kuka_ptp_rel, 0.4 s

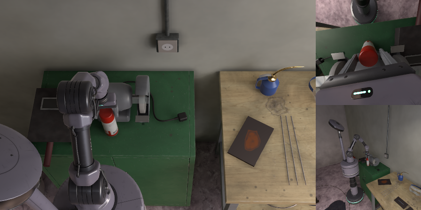R joints 14 27 121 -9 37 -15, 404 -90 172, 0 0 -100, 14 99 0, 78. Torso joints 289. Camera -443 -192 1763, 47 -7 -88, -22 -98 -4

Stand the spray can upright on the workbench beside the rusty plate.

PTP_REL {A1 0.00, A2 3.30, A3 0.41, A4 1.19, A5 -4.32, A6 1.12}
